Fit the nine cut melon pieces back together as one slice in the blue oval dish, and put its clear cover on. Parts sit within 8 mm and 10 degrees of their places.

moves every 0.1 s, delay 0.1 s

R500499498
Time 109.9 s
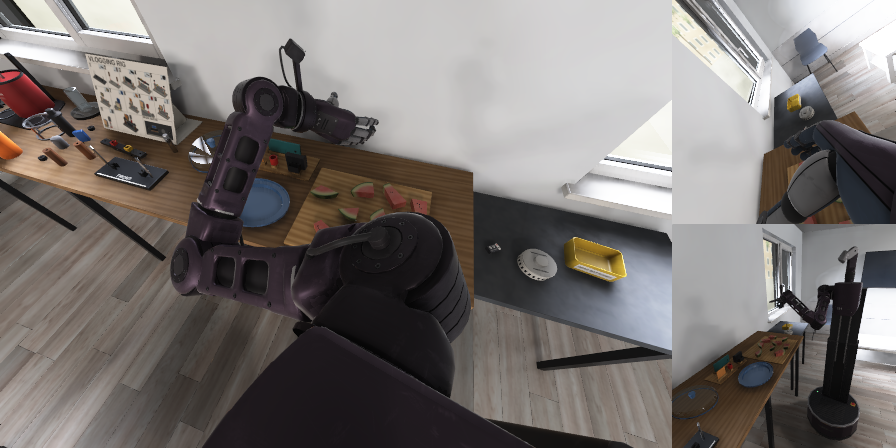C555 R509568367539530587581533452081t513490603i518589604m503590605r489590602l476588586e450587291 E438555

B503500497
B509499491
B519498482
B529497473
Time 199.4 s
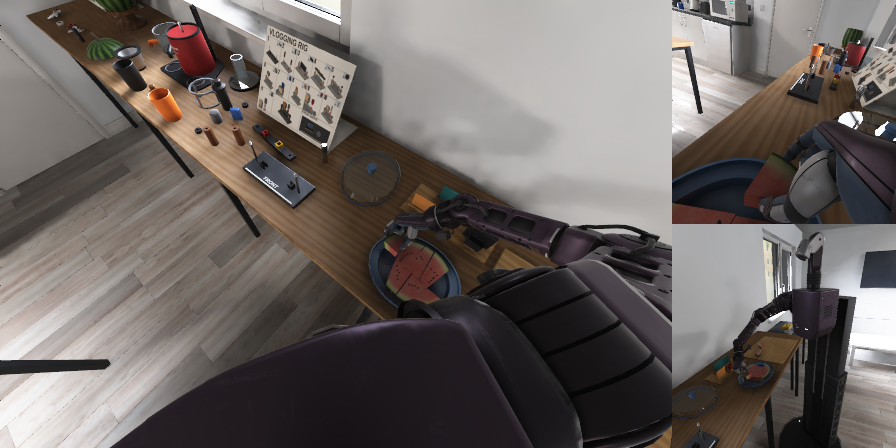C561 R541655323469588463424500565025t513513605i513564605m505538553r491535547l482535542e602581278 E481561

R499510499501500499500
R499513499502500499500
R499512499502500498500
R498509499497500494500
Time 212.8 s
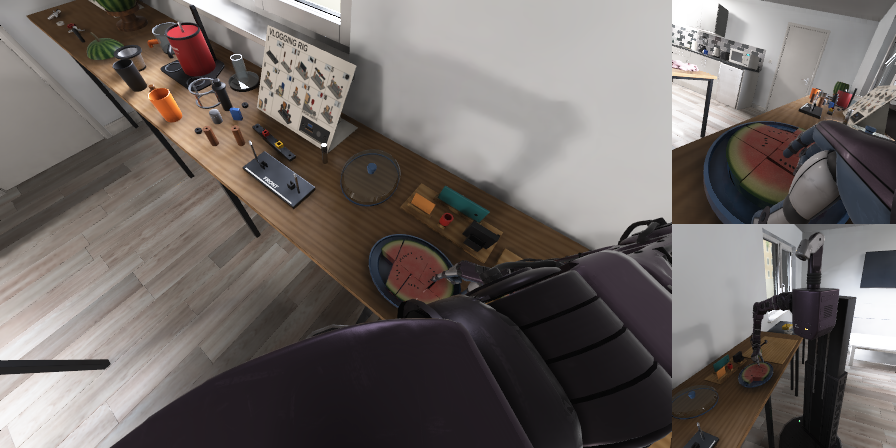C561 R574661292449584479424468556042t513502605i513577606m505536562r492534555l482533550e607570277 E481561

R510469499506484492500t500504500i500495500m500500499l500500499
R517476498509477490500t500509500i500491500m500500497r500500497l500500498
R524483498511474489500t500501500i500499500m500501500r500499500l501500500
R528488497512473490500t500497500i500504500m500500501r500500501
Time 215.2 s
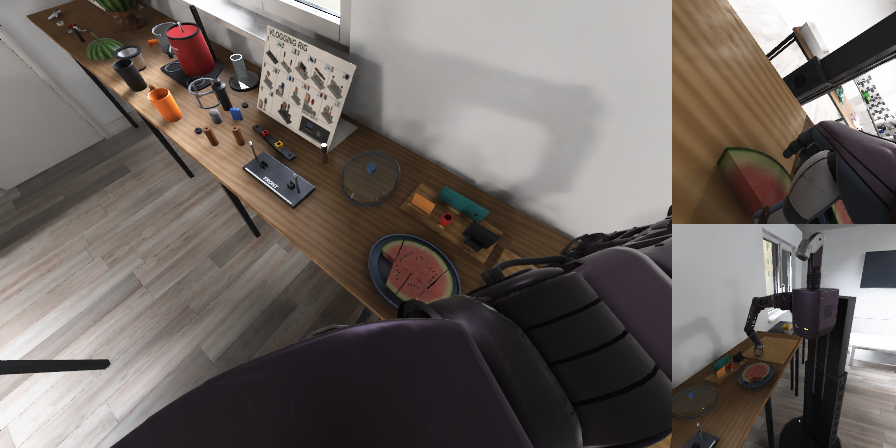C561 R615661287482597517430500428042t513502605i513576606m505536562r492534555l482533550e608561279 E481561

R499506500i500497500
Rt500503500i500497500
Ri500497500
Rt500503500i500497500
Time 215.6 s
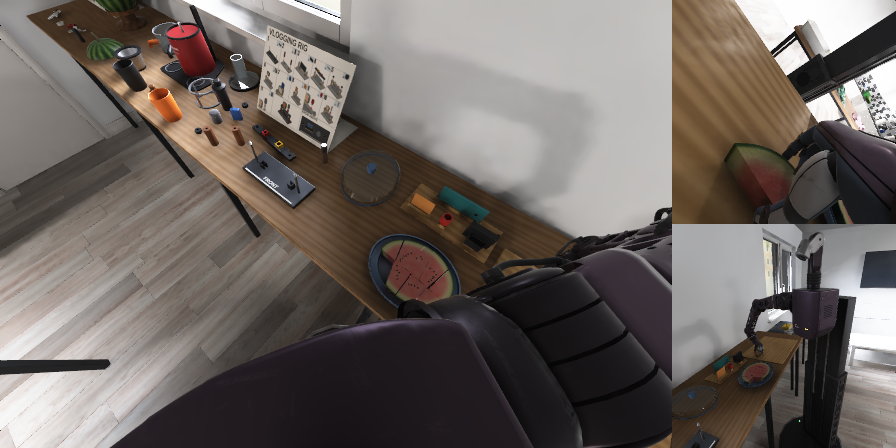C561 R616663287483597517430500428035t513506605i513572606m505536562r492534555l482533550e608565279 E481561

Rt500503500
Rt500501500
Rt500506500i500493500m500500499r500500499l500500499
Rt500503500i500496500m500500501r500499500l501500500
Rt500503500i500495500
Rm500500501
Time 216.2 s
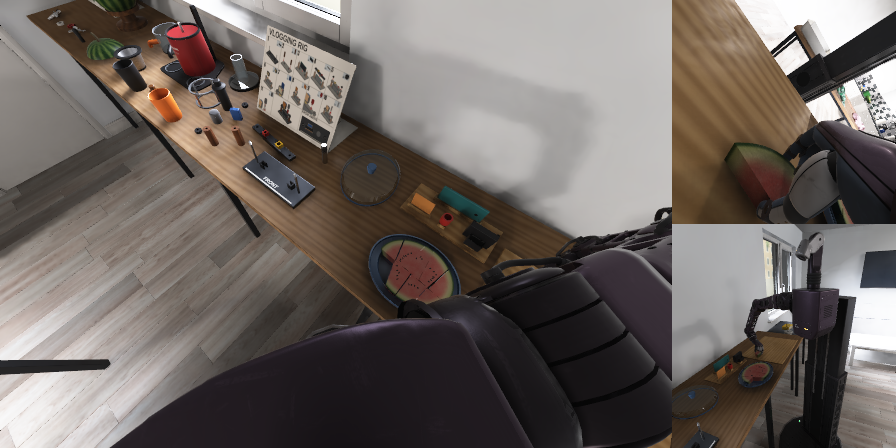C561 R616663287483597517430500428029t513510605i513567606m505536563r492533555l482533550e607565279 E481561

Rt500506499i500492499m500500498r500501499l500500499
Rt501510499i501489498m500500497r500500497l500500498
Ri501490498
R498498500t500512498i501489498m500500497r500500498l500500498
R498495500t500513498r500500498l500500498
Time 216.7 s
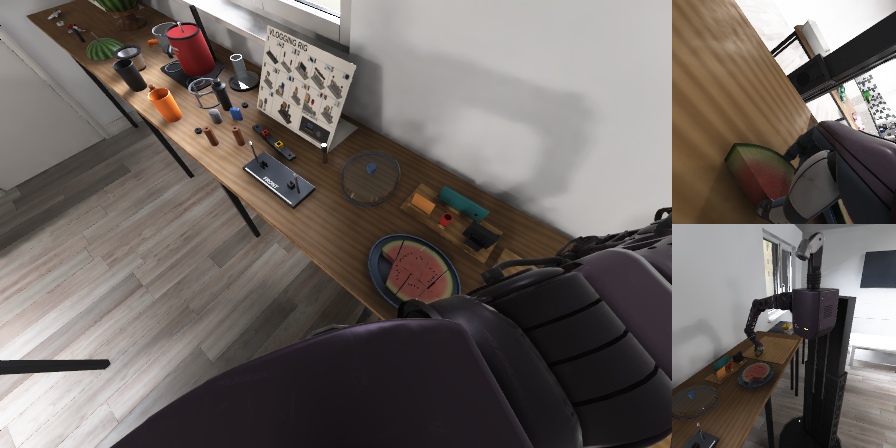C561 R616663287483597517430500428027t513510605i513564605m505536560r492533553l482533548e607565279 E481561

R498484500500501500500m500500497r500500498
R498468500500504500500t500511499m500500497r500500498l501500498
R494454502500508500500
R487447506500513500500m500500497r500500498l500501498
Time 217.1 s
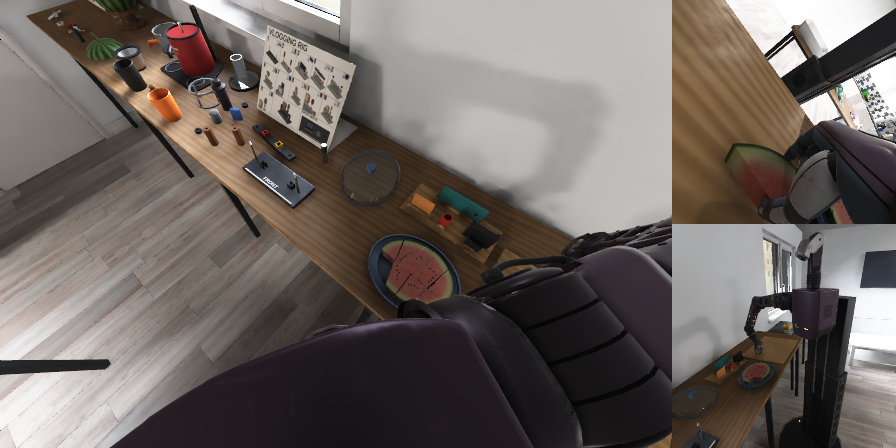C561 R615657287483597517429500430026t513511604i513564605m505536557r492533551l482533546e609557279 E481561

R476449512500516500500e499447496
R463458519500517500500
R453472523500517500500t501512499m500501499r499501499l500501499
R446486524500517501500
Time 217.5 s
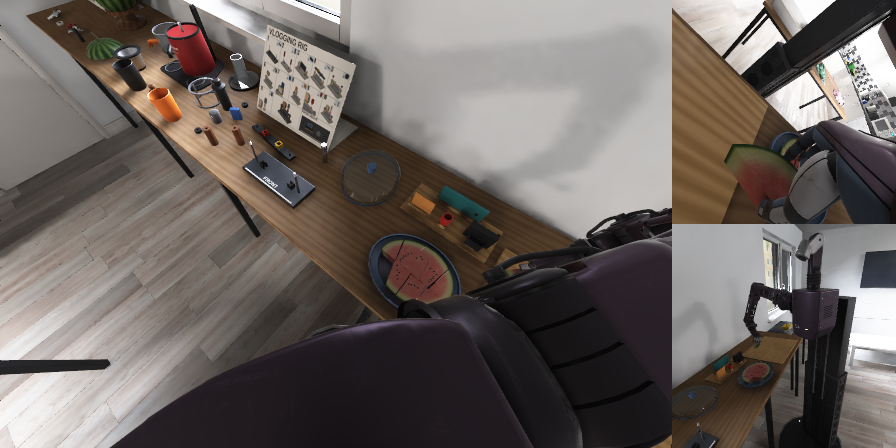C561 R607637292488597521416501446027t512511604i513564605m505536554r492533549l482534544e608534278 E481561

R442495523500518501500
R440499522500518501500m500501499r500501499l500500499
R439500519500517501500
R438500517500517501500
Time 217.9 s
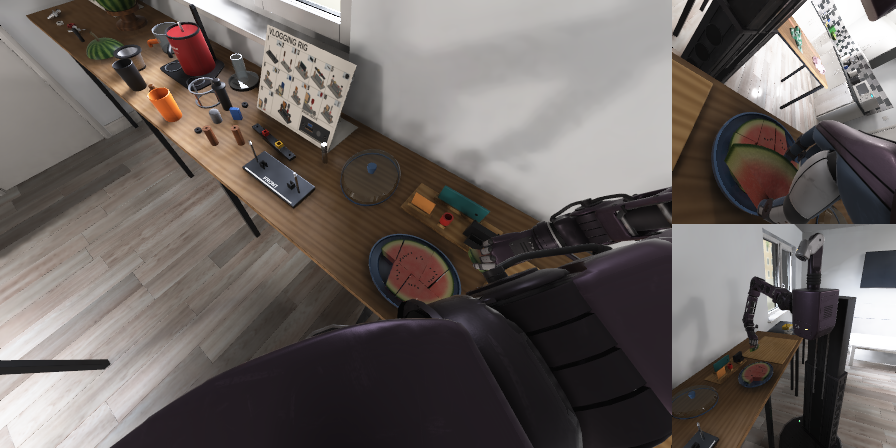C561 R584633301493597523405501468027t513511605i513564605m505538553r491534548l482535543e607528278 E481561

R437500514501518500500
R437501512501518500500
R437505510500517500500
R437512509501517501500
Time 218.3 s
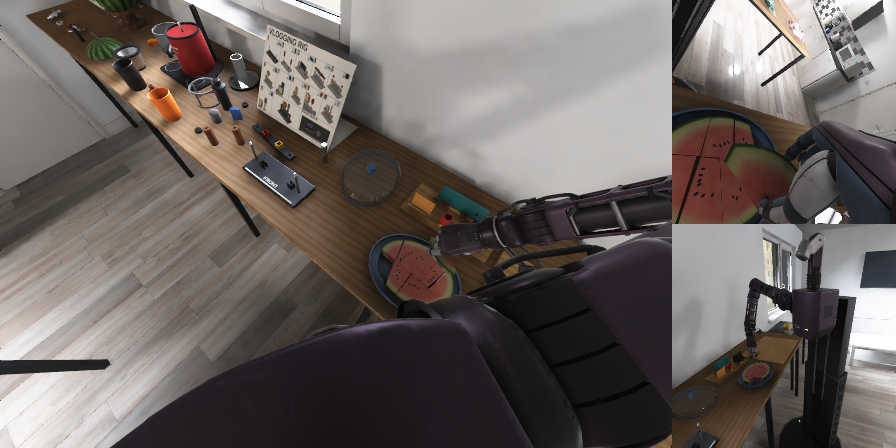C561 R560634307499597524400501493027t513511605i513564605m505538553r492535548l482535543e607532280 E481561

R443523508501518501500
R455536505501518501500e504591480
R470542502500515500500
R482539501501511500500
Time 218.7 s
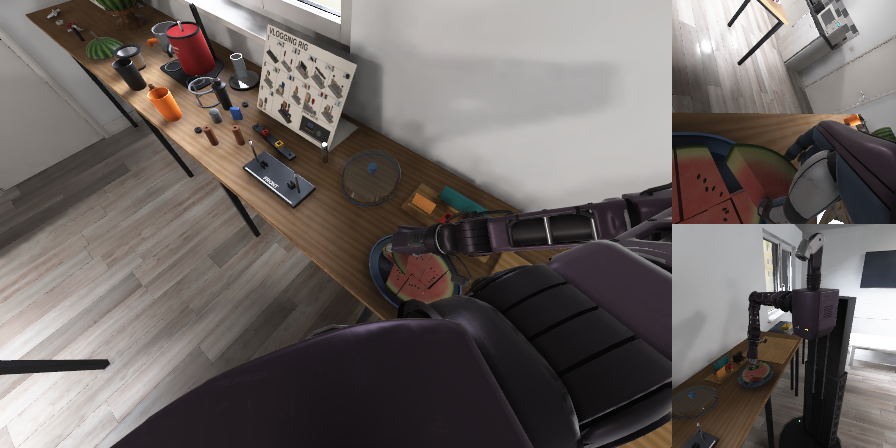C561 R539642309505597523402501517027t513511605i513564605m505538553r492535548l482535543e609557280 E481561

R492527500500507500500
R497513500500504500500
hold
R499500500
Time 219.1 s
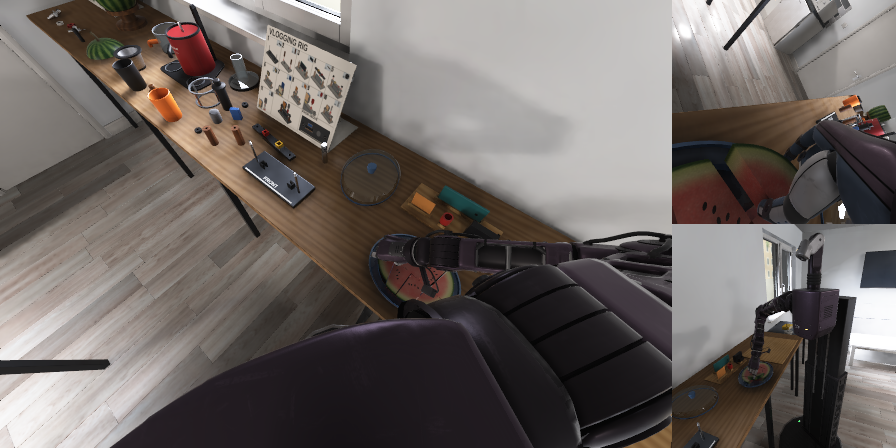C561 R534654309507597523404500528027t513511605i513564605m505538553r492535548l482535543e606576274 E481561

hold
R499501500
R499506500499500500500
R498511500
R498513500498500501500
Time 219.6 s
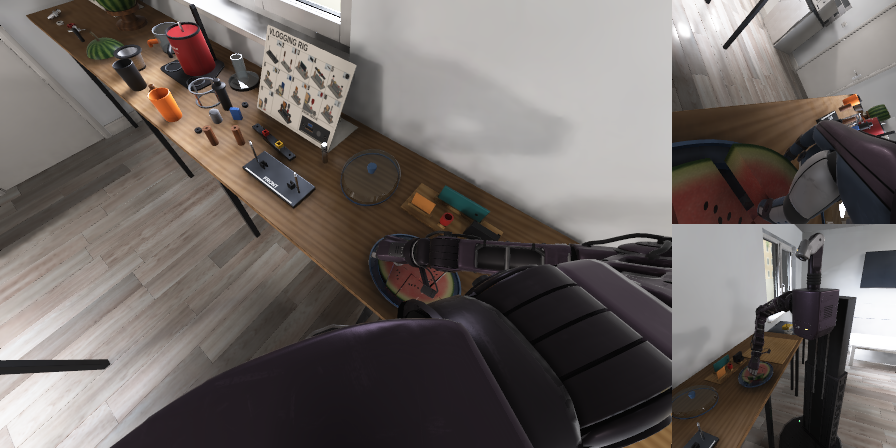C561 R534655309507597522404501529027t513511605i513564605m505538553r492535548l482535543e606577274 E481561

R499513500497500500500
R499511501496500494500
R498507501496500488500
R498504501496500485500t499511499r500501499
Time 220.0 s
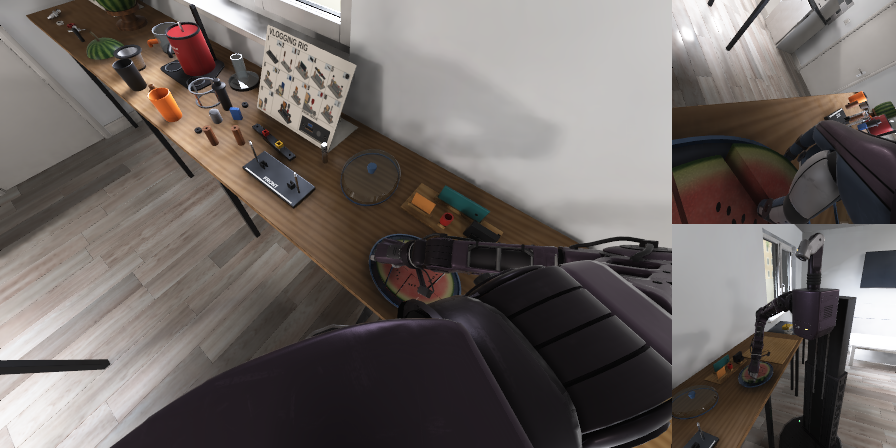C561 R534661309509598519404504529027t513511605i513564605m505538553r492535548l482535543e603581274 E481561

R498504501496500485500
R498503501496500486500
R498503501496500487500t500509499i501492499
R498501501497500492500t500503500i500497500
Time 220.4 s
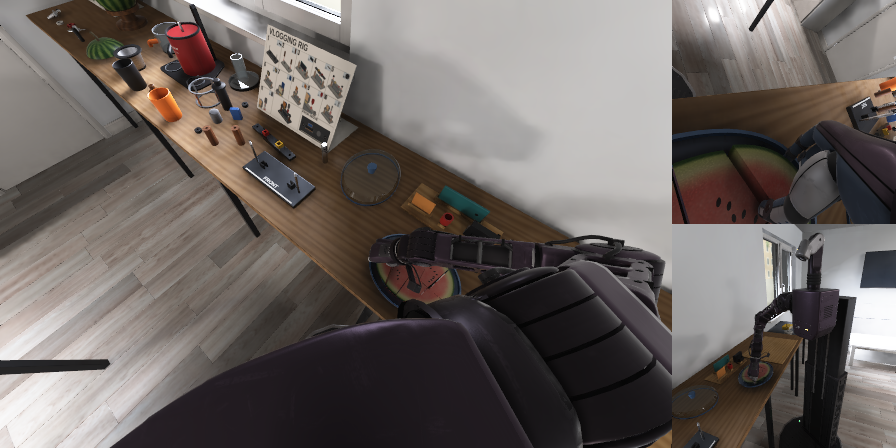C561 R534662310529595513407525528027t512511605i513564605m505538553r492536547l482535543e599587278 E481561

R499499500t500499500i500501500
R500497499t500497500i500503500
R500496499t500495500i500505500
R499496500t500492500i500510500m500499504r500498502l500499503
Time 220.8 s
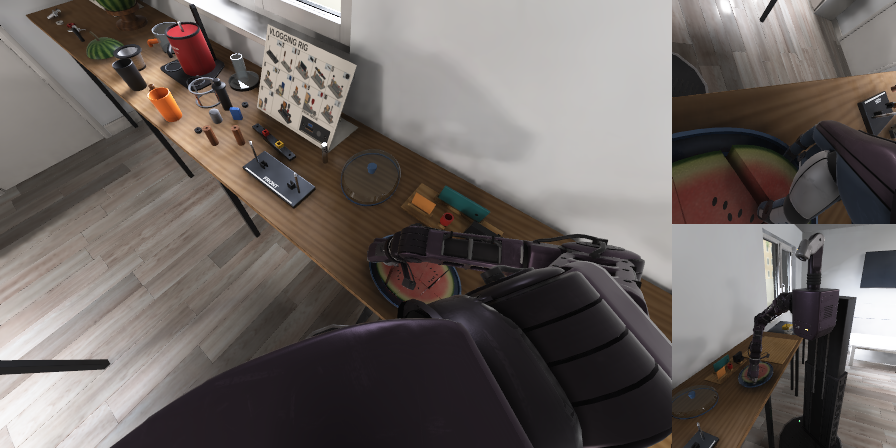C561 R534662310536593511409532527030t512509605i513566605m505538553r492536547l482535543e597589279 E481561

Rt501495500i500508500m500498506r500498505
Rt501498500i500504500m500498506r500499504l500499505
Rm500500505r500500503
Rm500500504
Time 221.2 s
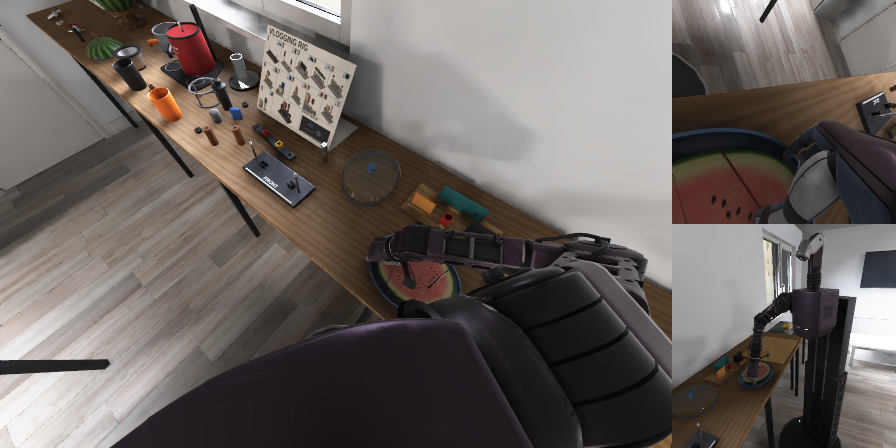C561 R534661310536593511409532527040t512503605i513575605m505536558r492534551l482534546e598588279 E481561

R499491500501501500500r500500502l500500501
R499474502502501500500l501500501
R498461513505503501500t500503500i500495500r500500503l501499502
R498459531508505502500
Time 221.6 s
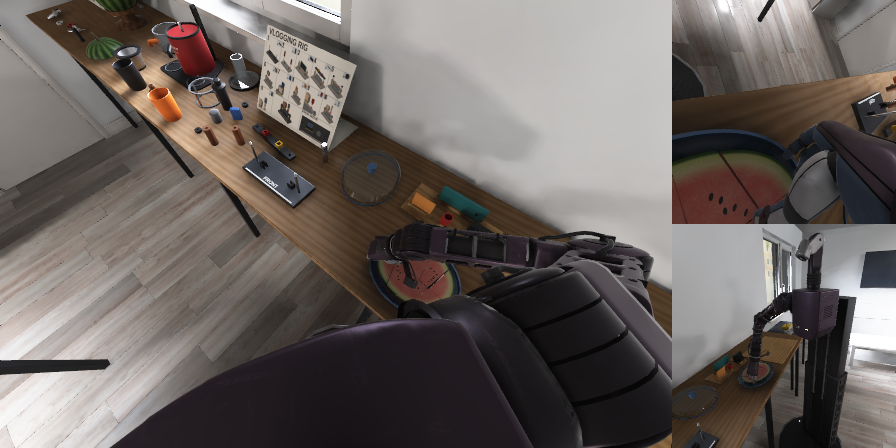C561 R534657310536593512409531528039t513503605i513575605m505536562r492534553l482533548e599586280 E481561

R497469548510506503500t500503500
R497482558511507503500t500503500i500498500
R496492563511507502500t500503500
R496498565511507502500t500499500
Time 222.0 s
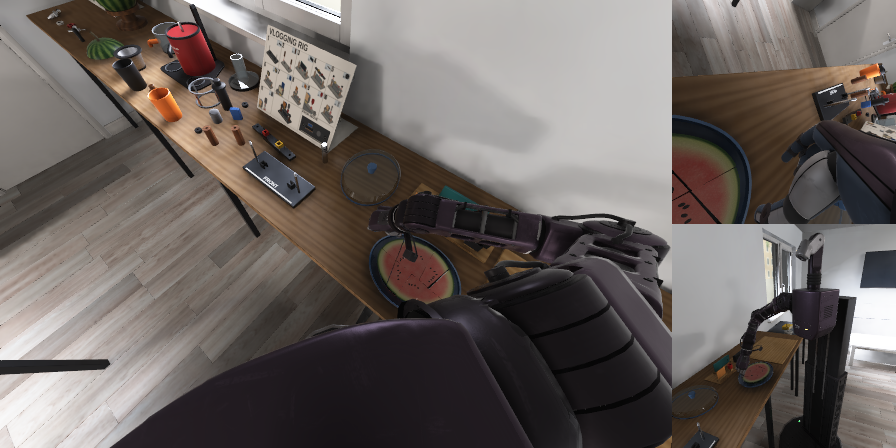C561 R533644328534592521411524539034t513507605i513570605m505536562r492534555l482533550e598583284 E481561

R496500565512507502500t500504500i500494500l500500499
R496500564512507501500t500502500i500499500l500501500
R496500563512507500500t500504500i500496500
R496500565512507500500t500500499i500503500
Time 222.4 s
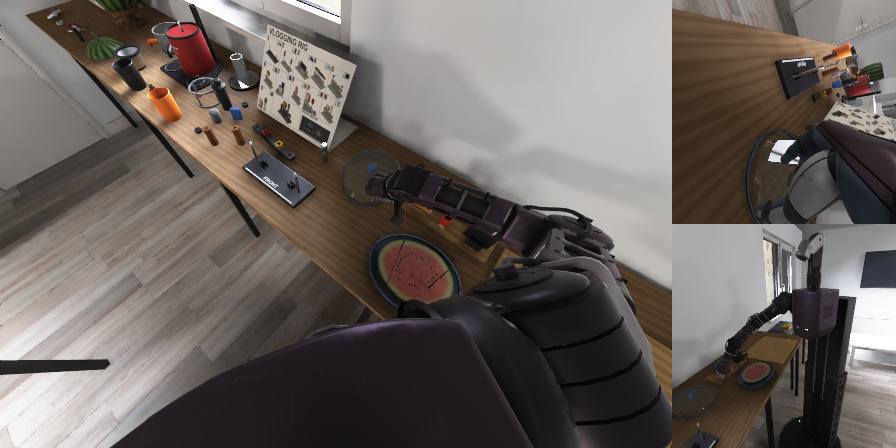C561 R532643355534589531415515551029t513510605i513566605m505536562r492534555l482533550e590590291 E481561

R496502565513507500500t500499500
R496505564513507500500l500499500
R496510555511506499500
R496515540509505499500
